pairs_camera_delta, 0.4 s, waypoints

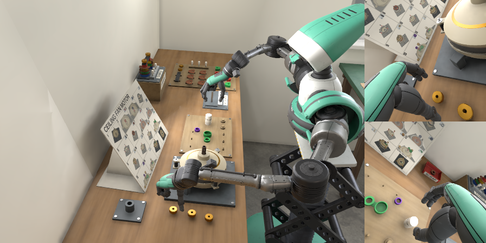R 143 -105 1672, -3 86 51, -99 -8 7, 51, tips 15 14 124, 23 80 125, 6 80 125, -10 40 66, -22 39 60. L -31 267 1237, -3 85 52, 62 42 -66, 79, tips 15 1 126, 24 -92 126, 6 -94 126, -10 -40 66, -22 -39 59. Base. Camera 926, 3 -85 -52

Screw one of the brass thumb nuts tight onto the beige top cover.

R: position x=+0 y=+0 z=+0 grip=-1 thumb thumb_x=+0 thumb_y=+1 thumb_z=+0 index index_x=+0 index_y=+0 index_z=+0 middle middle_x=+0 middle_y=-1 middle_z=+0 ring ring_x=+0 ring_y=+0 ring_z=+0 little little_x=+0 little_y=+0 little_z=+0 | L: position x=+0 y=+7 z=+5 grip=-25 thumb thumb_x=+0 thumb_y=-12 thumb_z=-1 index index_x=+0 index_y=+12 index_z=+0 middle middle_x=+0 middle_y=+19 middle_z=+0 ring ring_x=+0 ring_y=+0 ring_z=+0 little little_x=+0 little_y=+0 little_z=+0 | base forward=+0 left=+0 turn_left=+0.0
